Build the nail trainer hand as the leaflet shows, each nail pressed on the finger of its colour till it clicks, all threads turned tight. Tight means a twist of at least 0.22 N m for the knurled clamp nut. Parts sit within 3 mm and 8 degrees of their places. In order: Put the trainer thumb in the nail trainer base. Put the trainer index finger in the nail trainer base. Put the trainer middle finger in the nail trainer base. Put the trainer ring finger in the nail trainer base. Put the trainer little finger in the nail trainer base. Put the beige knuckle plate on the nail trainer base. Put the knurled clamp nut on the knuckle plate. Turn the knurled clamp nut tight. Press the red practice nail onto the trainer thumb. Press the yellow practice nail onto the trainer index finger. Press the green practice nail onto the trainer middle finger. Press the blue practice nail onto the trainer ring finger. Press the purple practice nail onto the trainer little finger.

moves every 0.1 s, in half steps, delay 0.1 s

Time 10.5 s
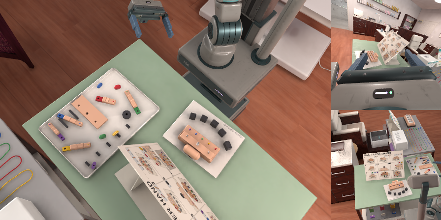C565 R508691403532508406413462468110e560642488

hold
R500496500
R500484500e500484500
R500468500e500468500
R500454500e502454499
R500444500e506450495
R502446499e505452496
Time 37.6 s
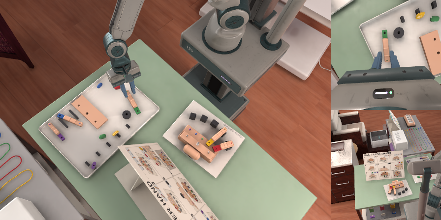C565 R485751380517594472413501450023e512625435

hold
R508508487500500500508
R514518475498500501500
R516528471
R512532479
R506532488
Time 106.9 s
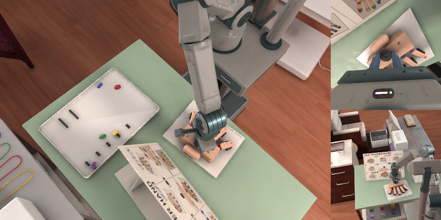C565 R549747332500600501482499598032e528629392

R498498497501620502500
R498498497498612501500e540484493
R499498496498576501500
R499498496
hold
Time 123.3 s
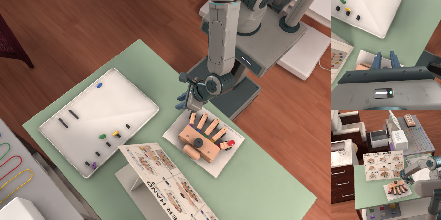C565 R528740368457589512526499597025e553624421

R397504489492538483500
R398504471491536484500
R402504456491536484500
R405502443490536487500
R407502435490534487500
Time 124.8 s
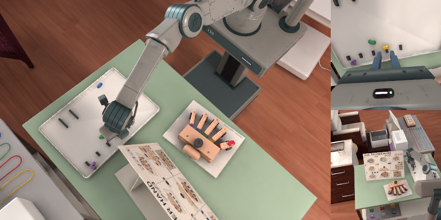C565 R476750341490599514576499565025e528672405

hold
hold
hold
R492510509499500498512
R485522516499498498500
R483530520
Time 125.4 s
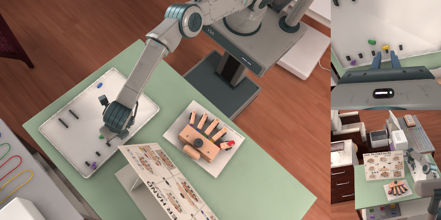C565 R476751341490599513576499565037e528673406

R488528514
R493524508
R495520504
R498518501
R500516500
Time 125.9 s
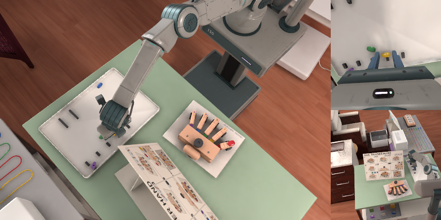C565 R473757344491599513575499566037e525676407

R500510500
hold
hold
hold
R500500500500500500488
hold
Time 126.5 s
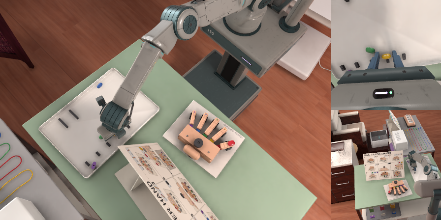C565 R473760344490599513575499566037e525677407

hold
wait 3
R499492508
R499486518
R497486532
R496496541
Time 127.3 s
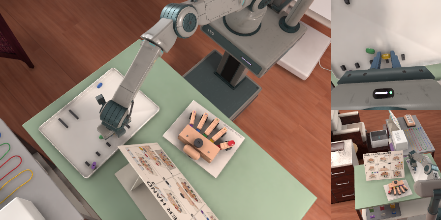C565 R472758346490599513575499566027e525675409

R493502540
R497504532
R502504516
R507506502
R508508494
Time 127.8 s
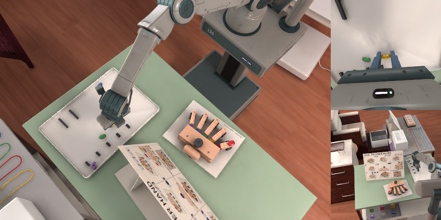C565 R472758354490599513575499566027e522668415

R508508491
R505506494
R505504496
hold
hold
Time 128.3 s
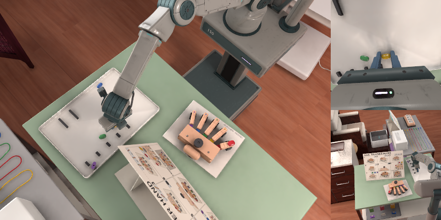C565 R473760353490599513575499566027e522669414

hold
R500500500499500498506
hold
hold
hold
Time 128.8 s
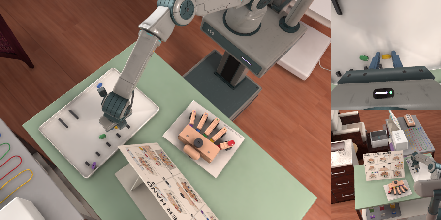C565 R473760353491599512575499566033e522669415

hold
hold
R500482500502496503500
R498464501505492506500
R497456502515476516500
R494466505524460525500
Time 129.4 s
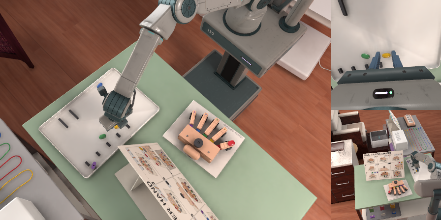C565 R473755353488598514573499568033e523667415

R495474504526448531500
R495476504521444532500
R496474505514440529500
R500478503511438524500
R504480502507436522500
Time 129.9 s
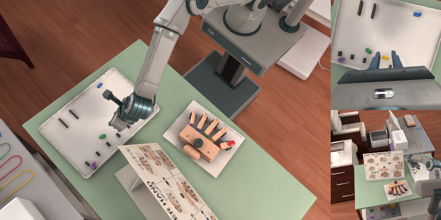C565 R472749354456588516534500594033e530655413

R506484501504436522500e518444531
R508488501501436522500e516446535
R510492503499436518500
R514496505496434518500
R518500504495434516500
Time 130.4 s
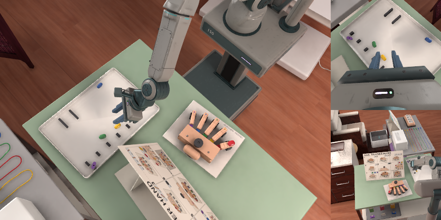C565 R473746354439578487479499598033e535641420

R522504506495436514500e483482558
R520508507496440511500
R515514506493452508500
R511516502494466505500
R506514498497482502500
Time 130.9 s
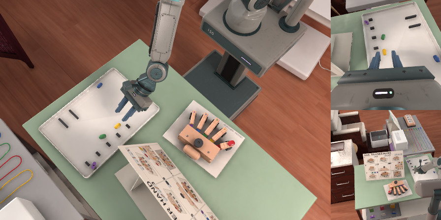C565 R478748356446571455436500577033e530638434

R502510499
R499506498
R497504500
hold
R500500500
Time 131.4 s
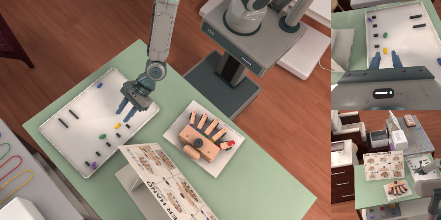C565 R479750355448570451432500573033e526641438

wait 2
R488506487500500503495
R476514475
R472528469
R476534475500502500500
R486532485
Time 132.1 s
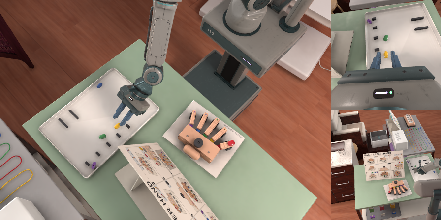C565 R475752351447570451432499573028e525645435

R495526494
R499514498
R500506500
hold
hold
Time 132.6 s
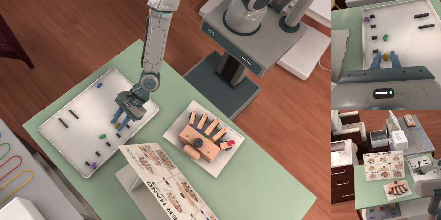C565 R473758349447570452432499574028e522650432

hold
R500500500500500500486
hold
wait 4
R501476502500500500492
R506452501500500500492
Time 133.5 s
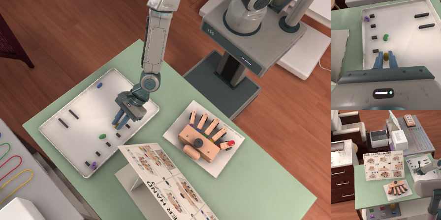C565 R473758349447570452432499574016e522650432

R527426500500500500492
R553424498
R585444497
R605472497
R615492497
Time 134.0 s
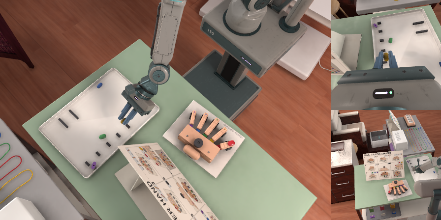C565 R483743349447570452432499574015e532636433

R618496497
R619498499
R619498499500502500500e542478469
R619498496
R619498496
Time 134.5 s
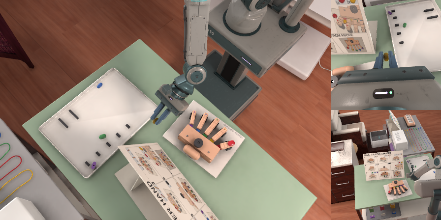C565 R512741349447569452433499574015e540629429

R618498497
R618498497
R619496496502502499500
R619498499
R619498499
